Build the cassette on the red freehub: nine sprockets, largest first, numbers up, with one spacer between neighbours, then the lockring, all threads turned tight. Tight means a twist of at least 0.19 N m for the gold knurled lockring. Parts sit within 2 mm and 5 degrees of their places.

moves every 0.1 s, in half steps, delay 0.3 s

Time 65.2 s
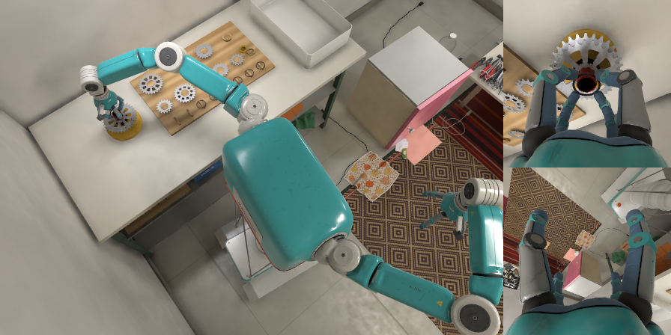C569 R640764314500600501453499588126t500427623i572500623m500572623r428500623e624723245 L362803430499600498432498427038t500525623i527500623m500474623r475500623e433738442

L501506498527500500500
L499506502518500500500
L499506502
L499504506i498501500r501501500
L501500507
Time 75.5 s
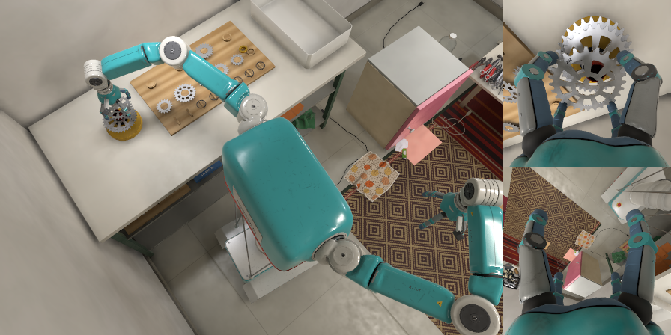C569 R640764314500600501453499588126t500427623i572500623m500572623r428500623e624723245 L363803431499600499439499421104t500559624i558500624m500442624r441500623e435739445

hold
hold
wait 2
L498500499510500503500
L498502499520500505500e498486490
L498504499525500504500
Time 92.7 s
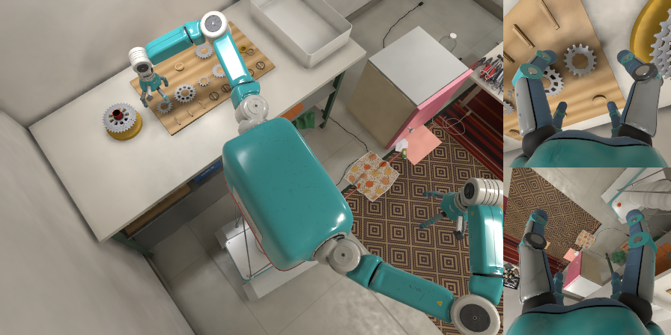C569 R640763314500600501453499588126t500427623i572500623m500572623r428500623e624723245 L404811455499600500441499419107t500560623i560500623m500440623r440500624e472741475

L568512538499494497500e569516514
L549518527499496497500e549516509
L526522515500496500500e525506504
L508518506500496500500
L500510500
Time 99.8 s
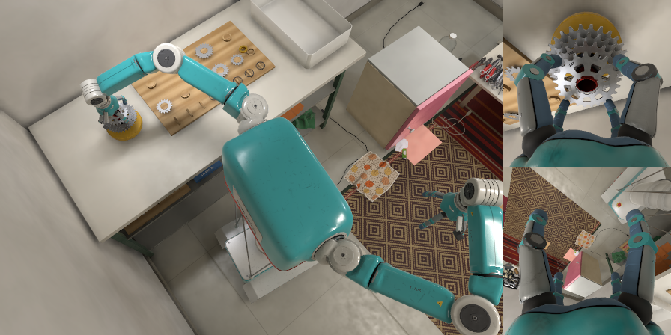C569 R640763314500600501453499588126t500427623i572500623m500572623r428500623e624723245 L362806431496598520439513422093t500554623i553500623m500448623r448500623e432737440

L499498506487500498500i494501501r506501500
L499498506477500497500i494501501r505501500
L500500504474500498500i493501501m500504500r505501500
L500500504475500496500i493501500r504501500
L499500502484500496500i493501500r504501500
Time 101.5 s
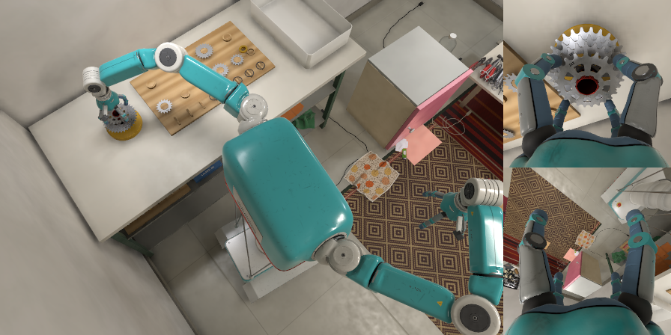C569 R640763314500600501453499588126t500427623i572500623m500572623r428500623e624723245 L362808432499600499439499421093t500554623i553500623m500448623r448500623e433739443

L500510500i494502500r506502500
L500508500t500498500i496501500m500503500r504501500
L501504498t500499500i499500500m500501500r501500500
Lt500501500i501500500m500499500r499500500
L500498500t500502500i502500500m500498500r498500500
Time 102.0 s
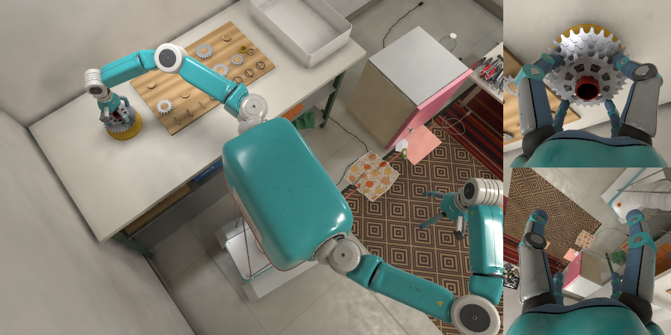C569 R640764314500600501453499588126t500427623i572500623m500572623r428500623e624723245 L362811432499600499439499421093t500554623i553500623m500448623r448500623e433740442

Lt500504500i504500500m500497500r497500500
Lt500505500i505500500m500496500r495500500
Lt500503500m500496500r496500500
Li502500500
hold
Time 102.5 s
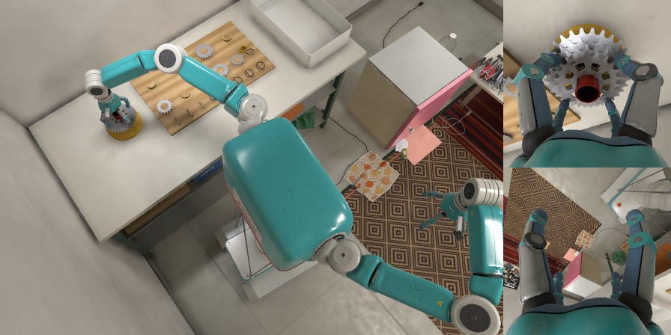C569 R640764314500600501453499588126t500427623i572500623m500572623r428500623e624723245 L362811432499600499439499421098t500557623i556500623m500445623r445500623e433740442

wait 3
L498482499t500490500i492500500m500508500r509500500
L500466500500502500500t500486500i488500500m500511500r512500500
L508454502500506500500i488500500m500511500r512500500
L523450507500508500500i488500500m500511500r512500500
L554462518500514500500t500497500i488500500m500511500r512500500
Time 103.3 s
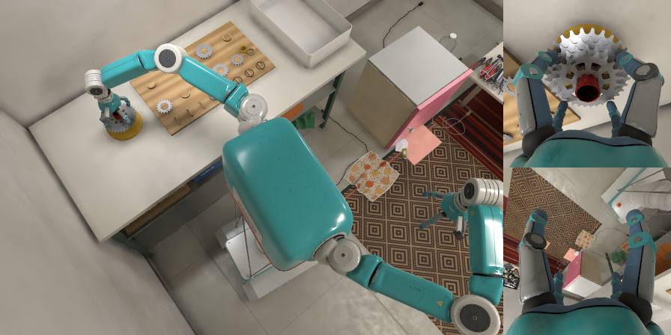C569 R640763314500600501453499588126t500427623i572500623m500572623r428500623e624723245 L362809432499600499439499421095t500554623i555500623m500446623r446500623e433739443

L583480530500520500500t500497500i488500500m500512500r512500500
L598492536498524499500t500495500i495500500m500505500r505500500
L600498532498526499500t500489500i495500500m500505500r505500500
L598506531501526498500t500496500i494500499m500506499r506500499
L598512531501528498500t500489497i480500494m500520494r519500494e585532563
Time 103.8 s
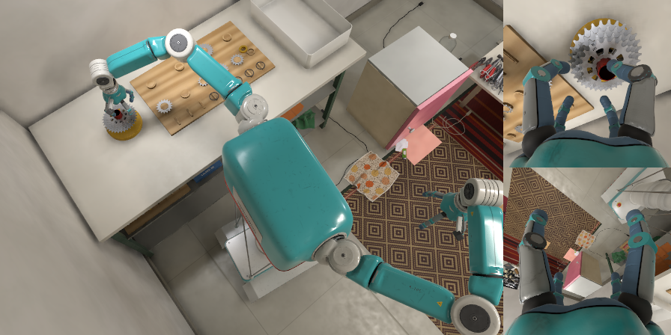C569 R640764314500600501453499588126t500427623i572500623m500572623r428500623e624723245 L379800438498600499427498431066t500543623i537500623m500463624r464500623e448736459

L596518532499532497500t500498500i497500500m500503500r502500500e585534554
L594524531498532499500t500489498i489500497m500511497r510500497
L594528531501532498500t500501501i509500502m500492502r491500502
L594528531499534497500t500502501r493500502
L594528531499534497500i509500502
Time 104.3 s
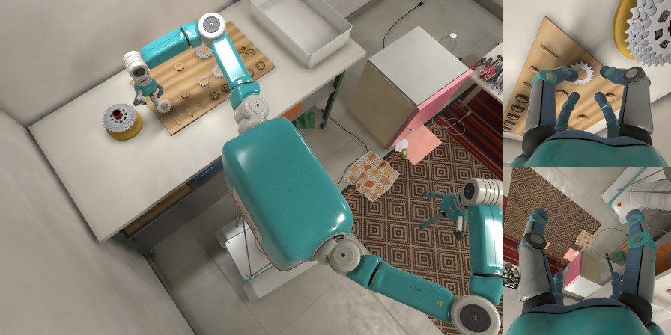C569 R640763314500600501453499588126t500427623i572500623m500572623r428500623e624723245 L403804446498600499412498452046t500533622i526500621m500474622r474500621e473743476

L594528531500532500500m500496501
L596524532500530500500
L596518532499530497500
L596512532499528497500
L594508531500526500500e606510479
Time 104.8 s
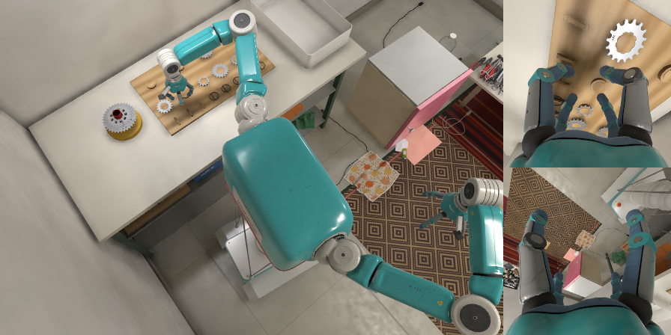C569 R640764314500600501453499588126t500427623i572500623m500572623r428500623e624723245 L429812454498600499402498481052t500533623i533500623m500467623r467500623e500747480

L577512525500524500500e591510478
L554520518501520498500e557510484
L526522511501514498500e529506492
L507518504501510498500
L503510499
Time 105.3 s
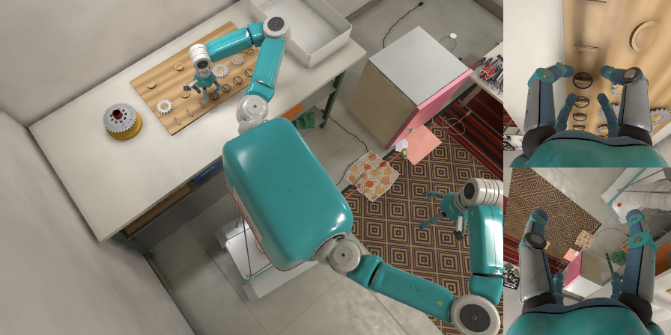C569 R640764314500600501453499588126t500427623i572500623m500572623r428500623e624723245 L454816462499600499400499506053t500533623i533500623m500467623r467500623e525750475

L500504500
hold
hold
hold
L498510499
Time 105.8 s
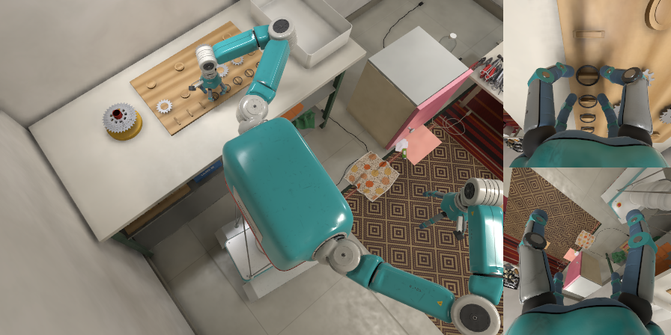C569 R640764314500600501453499588126t500427623i572500623m500572623r428500623e624723245 L456820463500600500401500512053t500533623i533500623m500467623r467500623e526750475

L500522500
L500524500
L498522499499500502500
L498516499
L500510500
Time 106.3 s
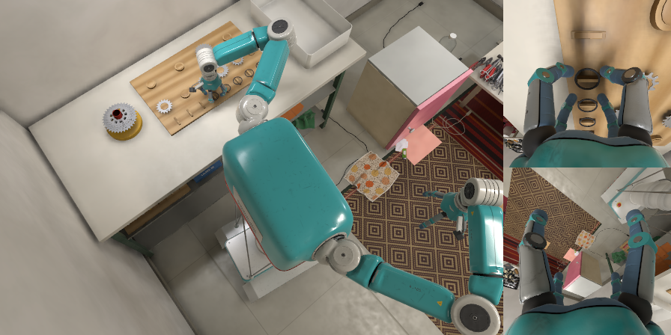C569 R640764314500600501453499588126t500427623i572500623m500572623r428500623e624723245 L456824463500600500401500512053t500533623i533500623m500467623r467500623e525752476

L500504500
hold
L498498499
Lt500495500i496500500m500505500r505500500
hold
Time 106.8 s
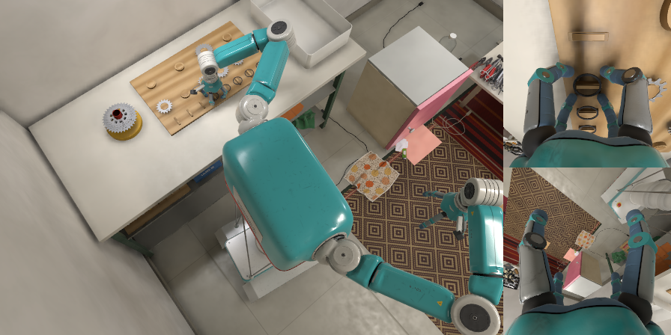C569 R640764314500600501453499588126t500427623i572500623m500572623r428500623e624723245 L456827463499600499401499512053t500533623i533500623m500467623r467500623e525753476

Lt500495500i496500500m500505500r505500500
Lt500495500i496500500m500505500r505500500
Lt500495500i496500500m500505500r505500500
Li496500500
Lt500499499i499500499m500502499r502500499
Lt500497498i498500499m500504498r503500498
hold
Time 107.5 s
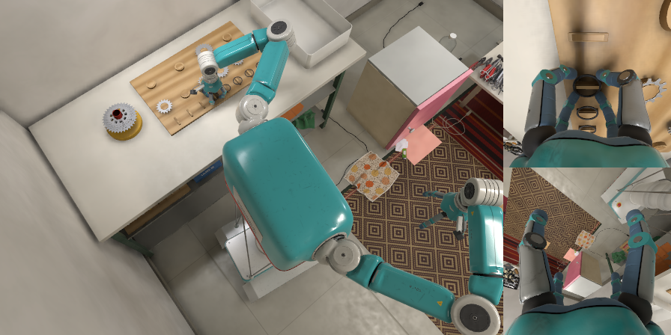C569 R640764314500600501453499588126t500427623i572500623m500572623r428500623e624723245 L456827463499600499401499512038t500525624i526500623m500474624r474500623e525753476

Lt500497499r503500499
hold
hold
L498490499
L498480499
L495468497
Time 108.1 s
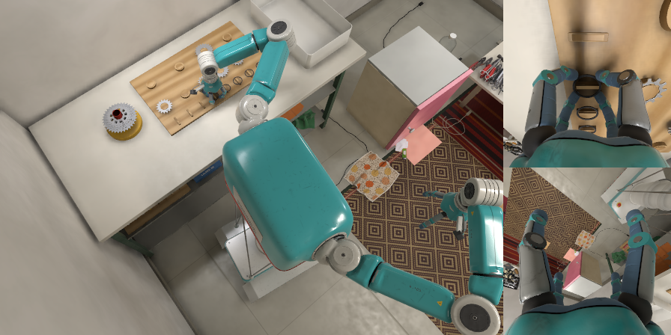C569 R640764314500600501453499588126t500427623i572500623m500572623r428500623e624723245 L456827463499600499401499512038t500525623i526500622m500474623r474500623e525753476

L483458494
L453456483500494500500
L422462472500486500500
L405476466500482500500
L402484464500478500500
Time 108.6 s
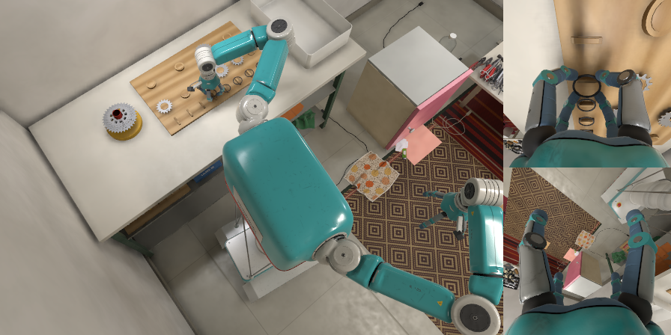C569 R640764314500600501453499588126t500427623i572500623m500572623r428500623e624723245 L451819462499600499401499510038t500525623i526500622m500474623r475500623e521750477

L402484464500476500500
L404480463498474499500
L404476463500470500500
L403472465499468502500
L403472465499468502500
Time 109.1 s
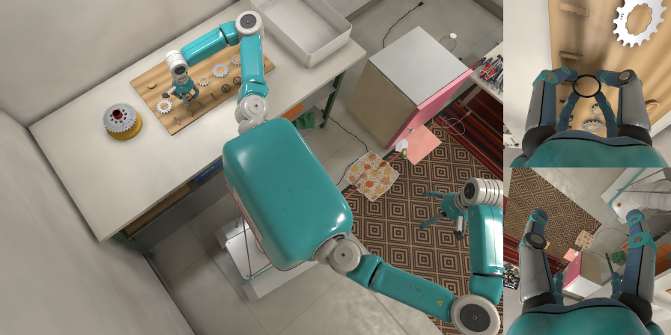C569 R640764314500600501453499588126t500427623i572500623m500572623r428500623e624723245 L425813452500600498401499489038t500525623i526500622m500474623r475500623e491747480

L405472466499468502500
L405472466499468502500
L403472465500468500500
L403476465500470500500
L403480465499470502500
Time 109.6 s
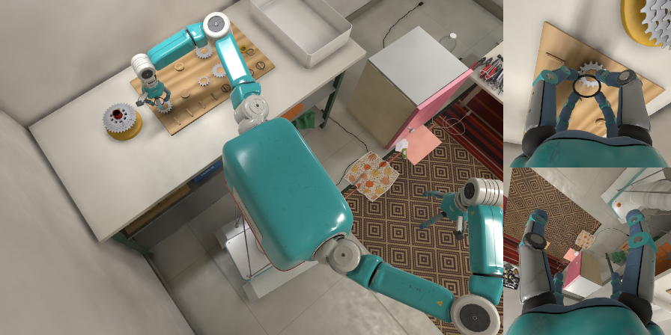C569 R640764314500600501453499588126t500427623i572500623m500572623r428500623e624723245 L398806443499600498409498459038t500525623i526500622m500474623r475500623e465741472

L403488465499472502500
L405494466499474502500
L420500471500476500500
L439504479502480501500
L462506488501486503500
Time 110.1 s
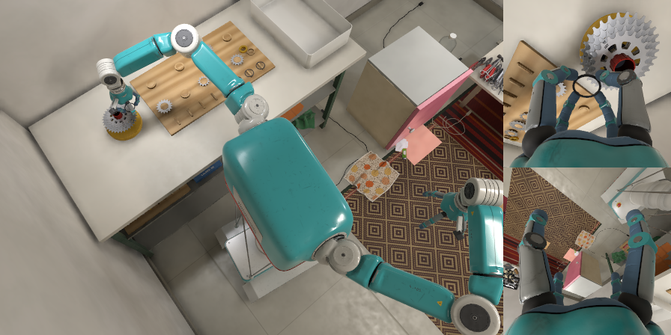C569 R640764314500600501453499588126t500427623i572500623m500572623r428500623e624723245 L372802433500600497423498436038t500525623i526500622m500474623r475500623e441735451

L479506494499490502500
L490504497
hold
L499500502
hold
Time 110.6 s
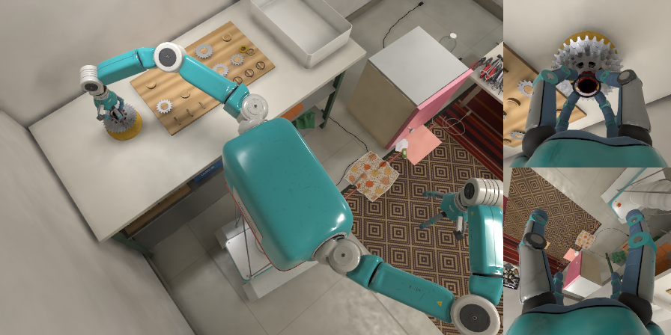C569 R640764314500600501453499588126t500427623i572500623m500572623r428500623e624723245 L362804429500600497432498427038t500525623i526500622m500474623r475500623e433738441

hold
hold
L502502501513500502500
L501506503524500501500
L499506502527500500500i497500499m501504499r501500500
L499504502527500500500
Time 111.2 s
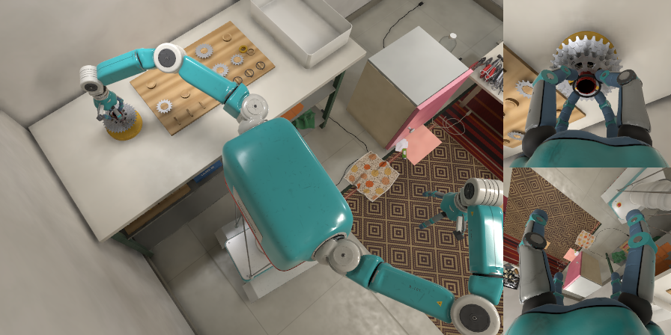C569 R640764314500600501453499588126t500427623i572500623m500572623r428500623e624723245 L362804430500600498432499427038t500525623i526500622m500474623r475500623e433737441

L499506502515500501500e496506496
L501506503
L501504507
L499500506
L499498506
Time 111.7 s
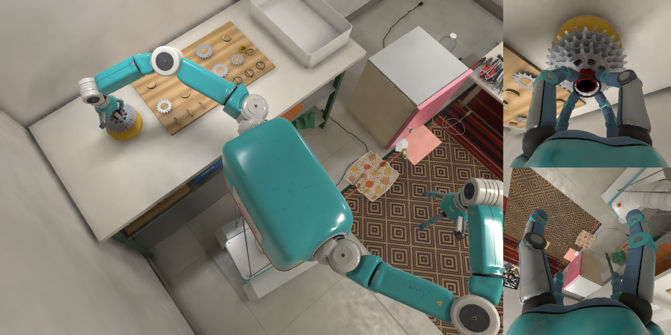C569 R640763314500600501453499588126t500427623i572500623m500572623r428500623e624723245 L362806431499598518432512428038t500525623i526500622m500474623r474500623e431738438

L500498504
L499500506489500499500
L499500506479500498500i498500500m501503500
L499500506473500500500m501503499r503500499
L500502504473500500500
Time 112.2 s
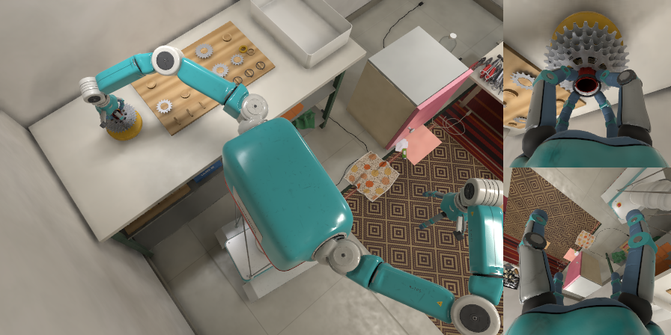C569 R640764314500600501453499588126t500427623i572500623m500572623r428500623e624723245 L362807432499599517432512428038t500525623i526500622m500475623r474500623e431738439

L499500502485500499500
L500500500m501503499
Li497501499m501502499
Li497501499m501503499r501500500
Li497501499m501503499
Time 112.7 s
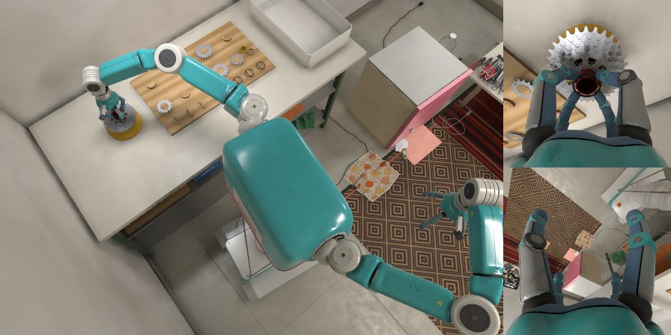C569 R640764314500600501453499588126t500427623i572500623m500572623r428500623e624723245 L362807432500600498432498427038t500526623i527500623m500475623r475500623e432740442

Li497501499m501503499
Li497501499m501503499
L499500497i497501499m501503499
L499502497i498501499m501502499
L501506498i498501499m501503499r502500499
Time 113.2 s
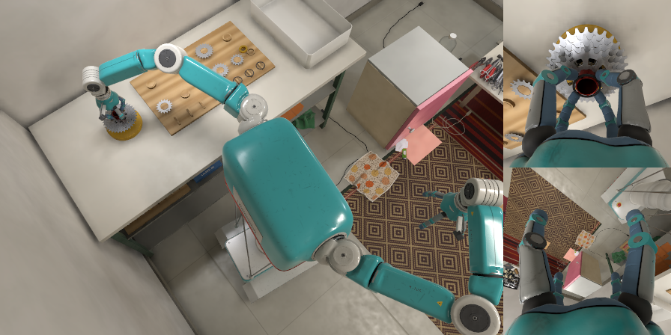C569 R640764314500600501453499588126t500427623i572500623m500572623r428500623e624723245 L362807432500600498432498427038t500526623i526500622m500475623r475500623e432740442

L501506498i498501500m501503500
L500506500
L498506499t500498500i498501500m501502500
Lt500499500i499500500m500501500r501500500
Lt500501500i501500499m500499499r499500500
